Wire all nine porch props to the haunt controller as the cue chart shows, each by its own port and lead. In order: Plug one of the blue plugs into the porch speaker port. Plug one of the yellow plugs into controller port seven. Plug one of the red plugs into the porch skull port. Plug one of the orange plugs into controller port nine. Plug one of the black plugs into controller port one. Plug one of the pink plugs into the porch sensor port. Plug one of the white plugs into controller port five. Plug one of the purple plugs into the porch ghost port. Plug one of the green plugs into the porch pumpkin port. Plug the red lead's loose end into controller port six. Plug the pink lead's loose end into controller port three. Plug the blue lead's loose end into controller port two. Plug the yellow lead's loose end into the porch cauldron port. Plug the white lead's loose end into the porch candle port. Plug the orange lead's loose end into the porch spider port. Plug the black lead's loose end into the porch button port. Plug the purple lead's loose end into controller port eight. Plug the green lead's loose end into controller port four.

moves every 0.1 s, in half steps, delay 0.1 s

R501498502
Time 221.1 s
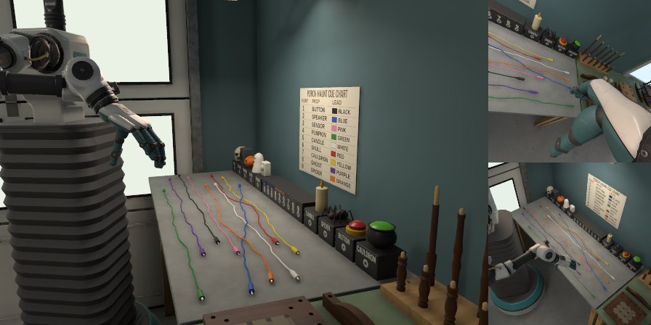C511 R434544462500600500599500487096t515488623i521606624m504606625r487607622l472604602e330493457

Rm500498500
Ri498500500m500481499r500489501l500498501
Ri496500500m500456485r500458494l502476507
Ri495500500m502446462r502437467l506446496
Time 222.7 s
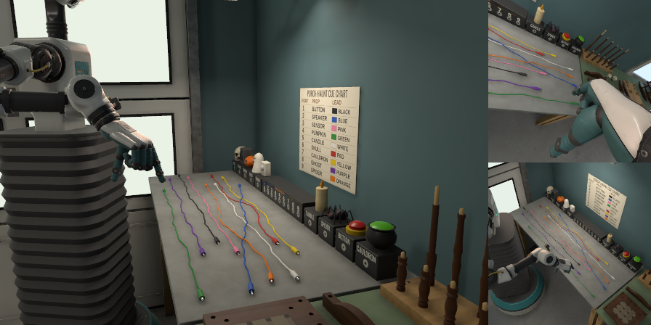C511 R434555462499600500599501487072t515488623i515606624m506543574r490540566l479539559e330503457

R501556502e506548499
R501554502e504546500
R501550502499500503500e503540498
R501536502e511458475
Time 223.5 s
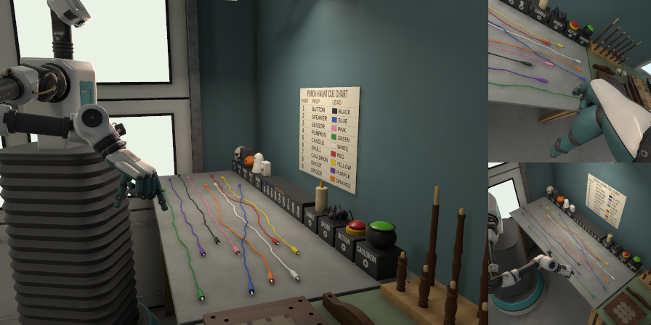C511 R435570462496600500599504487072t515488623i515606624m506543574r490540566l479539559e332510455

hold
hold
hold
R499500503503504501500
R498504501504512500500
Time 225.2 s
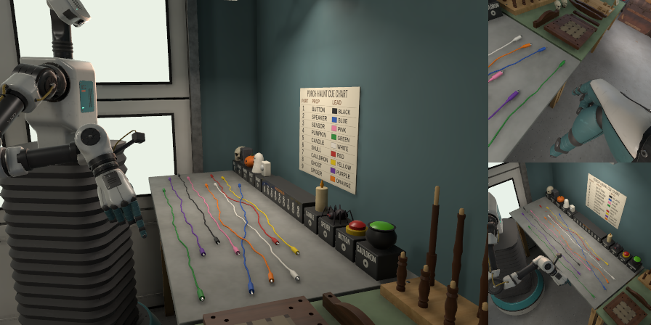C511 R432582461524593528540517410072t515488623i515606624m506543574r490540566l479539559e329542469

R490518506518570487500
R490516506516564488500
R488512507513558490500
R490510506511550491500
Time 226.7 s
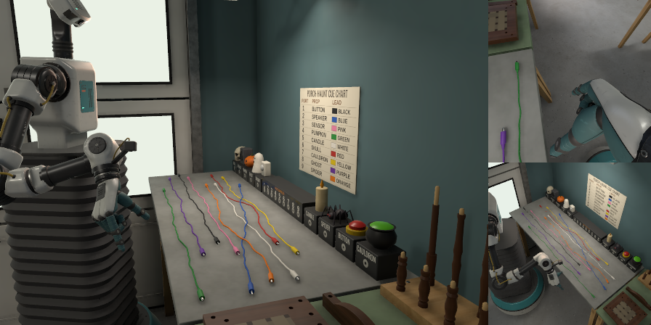C511 R429587463553584515473534410072t515488623i515606624m506543574r490540566l479539559e333562487

R500494504
hold
hold
hold
R498506501497490502500t500508502i500493502
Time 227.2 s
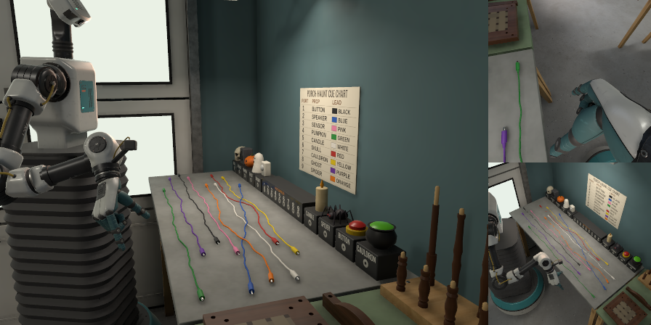C511 R429587463553583515473534410072t515488623i515606624m506543574r490540566l479539559e333562487

R495514499495480503500t500512502i500489502
R492520498491472505500t500512501i500487501
R490522499491468505500t500509498i500489495
R490524499491466505500t500509493i500490490
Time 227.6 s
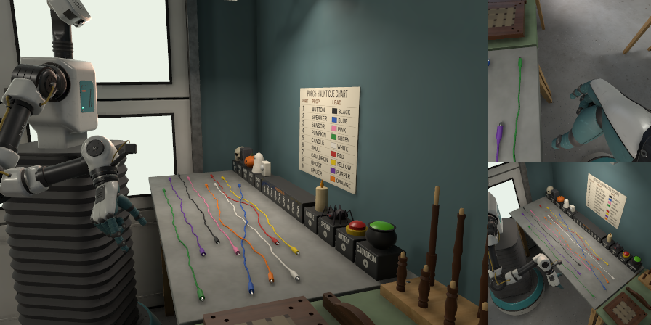C511 R428589463550585518482530406054t515499625i515594626m506543574r490540566l479539559e330560485

R490524499491466505500t500511486i501488483
R492524498491466505500t501511484i501490487
R492522498491466505500t501511489i501490493
R492518498491472505500t501512495i501491499
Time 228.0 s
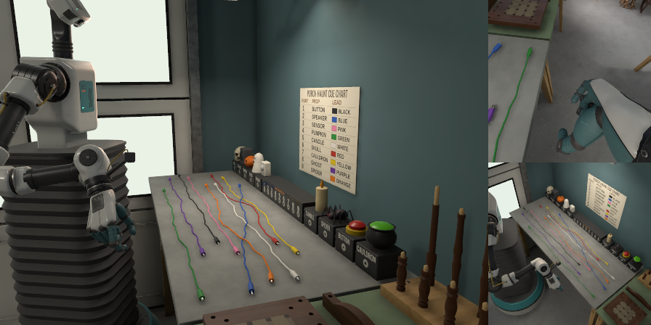C511 R426595462541588524503525403032t516513612i516577609m506543574r490540566l479539559e324556482

R493514500493478504500t501509498i501495500
R498506501497488502500t500502499i500497500
R499502503
R501498502t500499500
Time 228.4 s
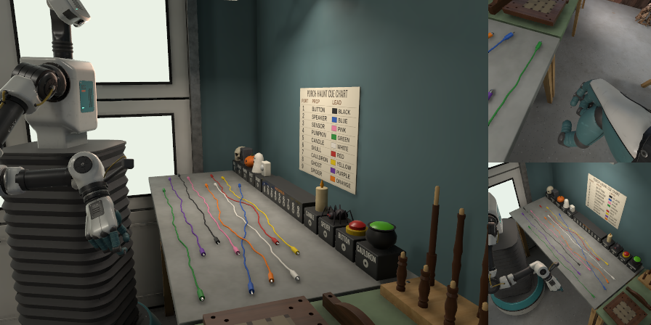C511 R424598462535590526518521404017t517524606i517569608m506543574r490540566l479539559e321553480

Ri500498499
Rt501508498i502490496m500500498r500501498l500500499
Rt500503499i501496499m500501500r500501500l499500500 B500500502
Rt500510497i501493497m500500498r500501498l500500498 B500500507
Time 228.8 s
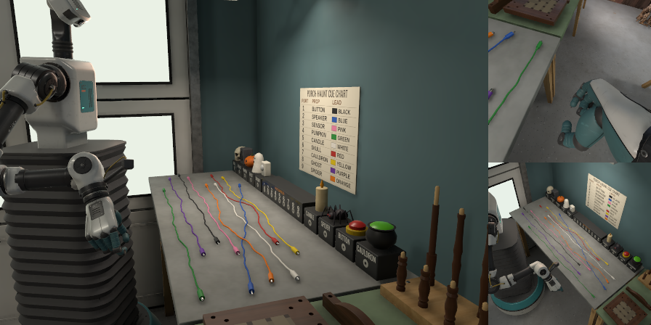C511 R424598462535590526518521404014t517525606i518565606m506543573r490540566l479539559e321553480

Rt500498501i499506502m500500502r500500501l500500501 B501501515
Ri499506502 B501502524
Rt500495502m500500502 B501502532
B501503539
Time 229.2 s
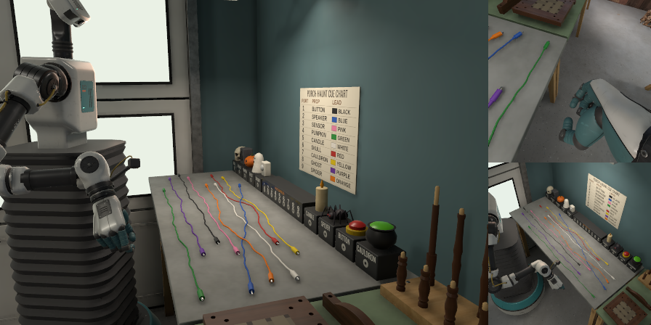C511 R429598465534590527522521405012t517528605i518566607m506543574r490540566l479539559e326553479

B502503546
B502504554
B502504560
B502504566
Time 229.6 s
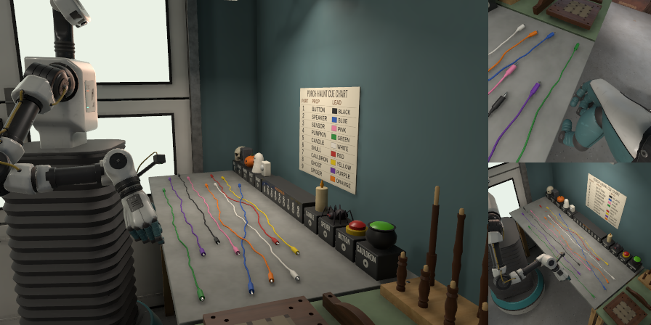C511 R442598477531590531532521408014t517526606i517568607m506543575r490540566l478539560e340553479

B502504570
B502505575
B503505579
B503506583
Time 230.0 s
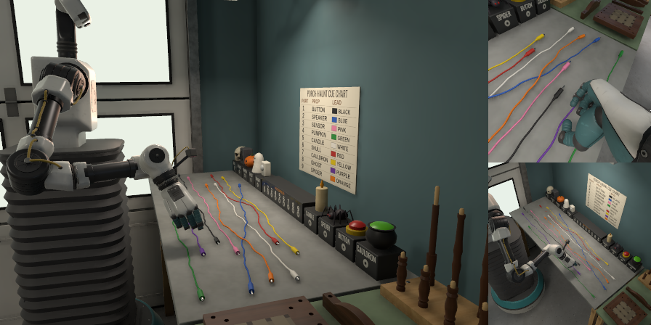C511 R464598504523590537552521417015t517526606i517568607m506543575r490540566l478539560e362553483

B503506584
B503506586
B503505587
B502506586
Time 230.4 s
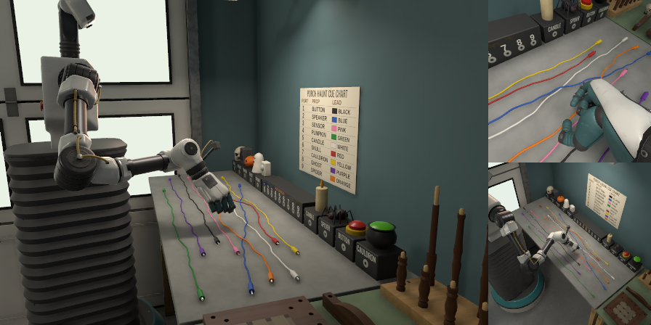C511 R479598535515590541568521430015t517526606i517568607m506543575r490540566l478539560e387553494

B502506585
B503506582
B503505580
B503505577
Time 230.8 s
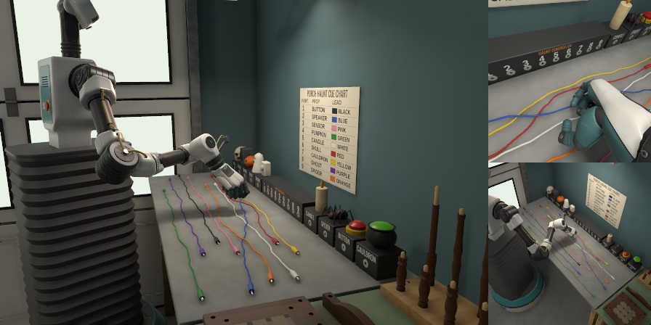C511 R488598578503590544585521452015t517526606i517568607m506543575r490540566l478539560e408553511

B502505572
B502504568
B502504564
B502504557
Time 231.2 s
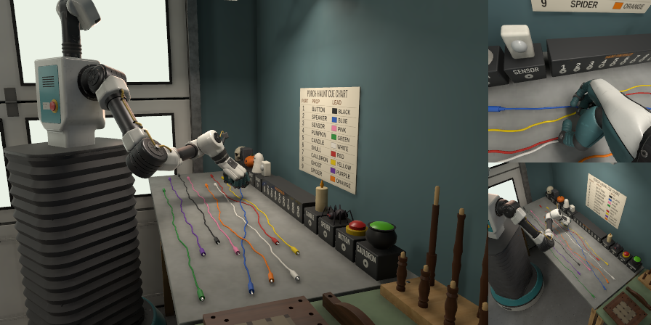C511 R487598612493590543594521471015t517526606i517568607m506543575r490540566l478539560e423553529

B502504550
B501503542
B501502536
B501501528
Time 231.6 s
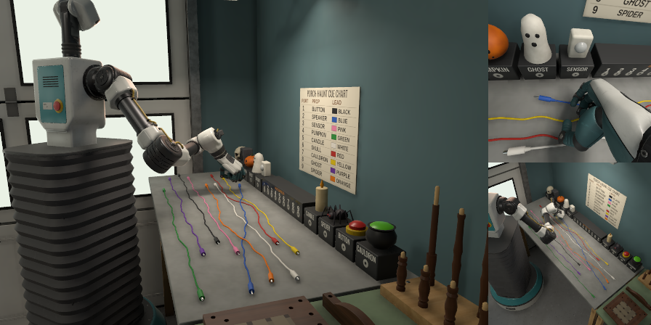C511 R482598633488590542597521484015t517526606i517568607m506543575r490540566l478539560e431553543

B501501519
B500501511
hold
hold
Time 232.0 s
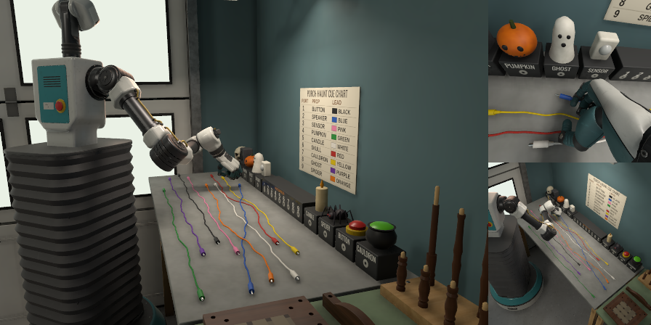C511 R479598644484590541597521492015t517526606i517568607m506543575r490540566l478539560e434553550

hold
hold
hold
R505500501498488497500
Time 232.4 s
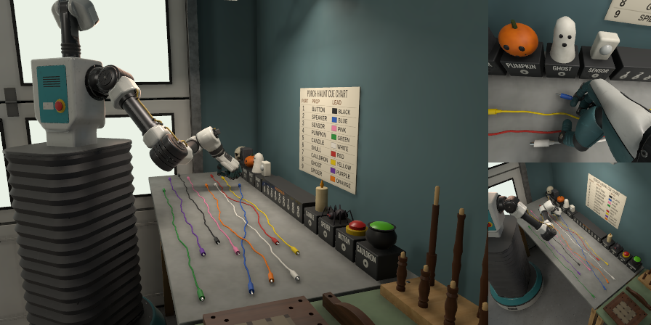C511 R478598644484590541597521492015t517526606i517568607m506543575r490540566l478539560e434553550

R511502503497476490500
R518504503495468487500
R518504503495464487500
R521504504495462487500
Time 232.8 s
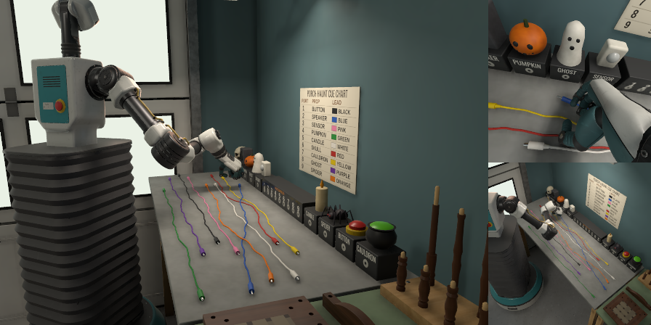C511 R481599645484592536599515507015t517526606i517568607m506543575r490540566l478539560e436551549

R521504504495462487500
R521506504495462487500
R520504502493462485500
R520504502493462485500
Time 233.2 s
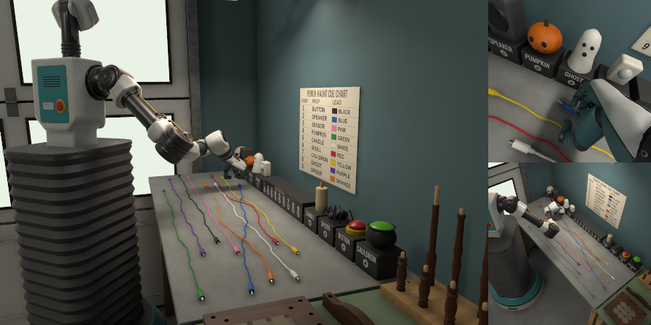C511 R485601645483594528595507532015t517526606i517568607m506543575r490540566l478539560e439547548

R518504503495464487500
R516504504496468489500
R514502503497474490500
R507500503499484494500
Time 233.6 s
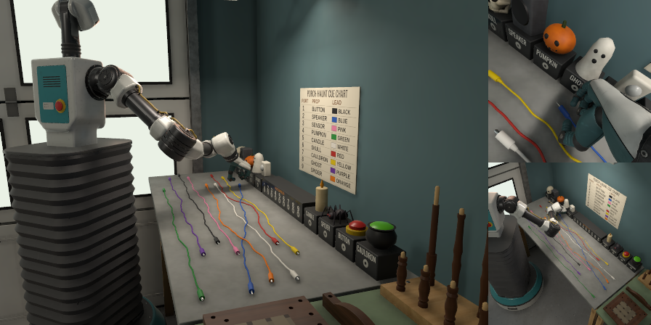C511 R489602645485597521586502551015t517526606i517568607m506543575r490540566l478539560e442544548

hold
hold
hold
R501512509500498500500
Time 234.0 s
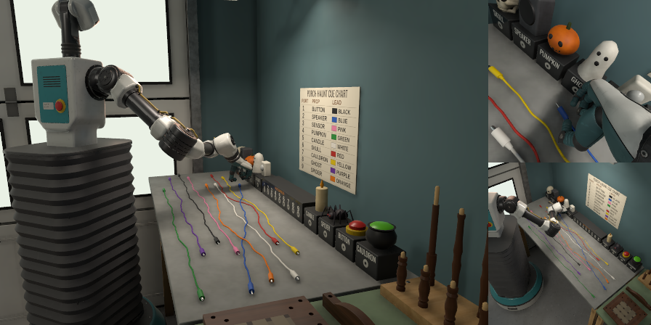C511 R490603645486597520582500557015t517526606i517568607m506543575r490540566l478539560e442544548

R503524517500496500500
R503532517500496500500
R500528512
R499524505
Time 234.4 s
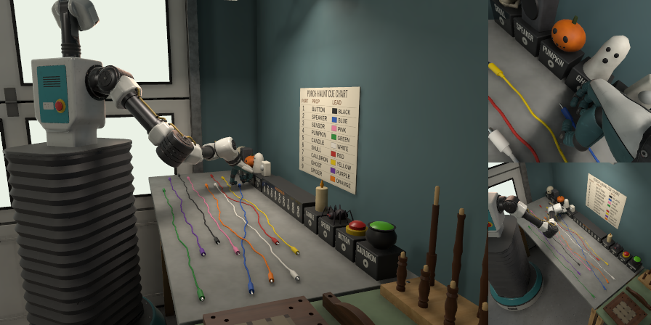C511 R490608648486597520581500559014t517526606i517567607m506543575r490540566l478539560e439550553

R499522503
R500518500
R499516498
R500522500
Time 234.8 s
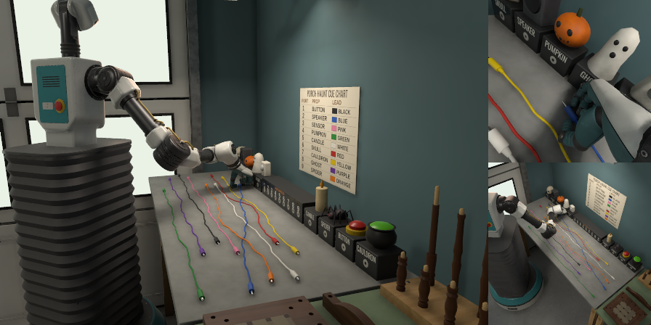C511 R490611648486597520581499559014t518526605i518567607m506543575r490540566l478539560e436554555

R500528500i499501501
Rt499499502
hold
Ri499502502
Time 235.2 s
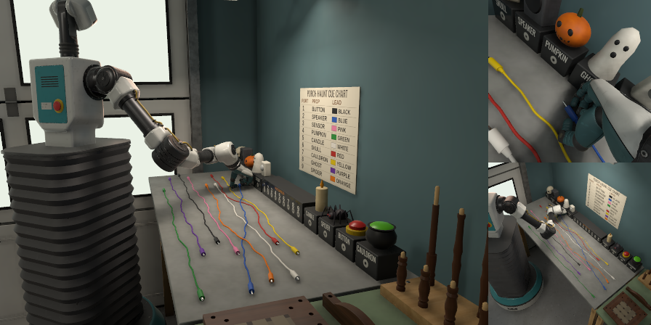C511 R490611648487597520580498559013t518527604i517567606m506543575r490540566l478539560e435555556

Rt498498504
Rt498498505i499502503
Rt499503503i500497502
Ri500496501
hold
Rt499503502i500496501
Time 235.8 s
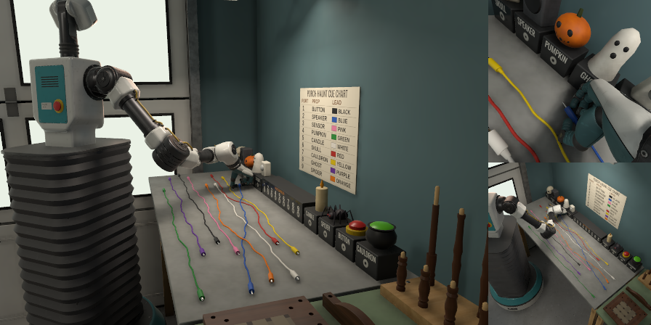C511 R491611648487597520580499559012t518527605i518565607m506543574r490540566l478539560e436555556

Ri500496501
Rt499499502
Rt499497502i500497501
Ri500497501
